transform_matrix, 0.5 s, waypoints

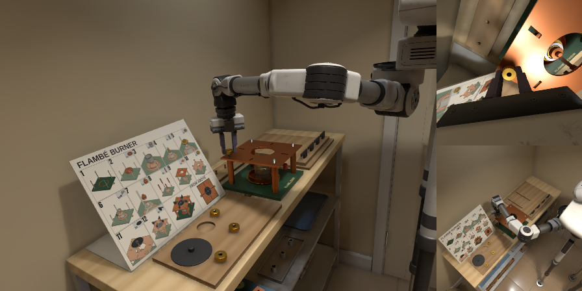R 714 226 145, 0 0 -100, -70 -71 0, 28. Base. Camera 176 1033 482, 56 -77 -31, -82 -56 -10
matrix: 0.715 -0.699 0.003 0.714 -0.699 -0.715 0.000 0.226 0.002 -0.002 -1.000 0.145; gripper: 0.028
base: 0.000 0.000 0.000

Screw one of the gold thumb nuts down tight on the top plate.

matrix: 0.638 -0.770 0.000 0.714 -0.770 -0.638 -0.003 0.226 0.002 0.002 -1.000 0.139; gripper: 0.000
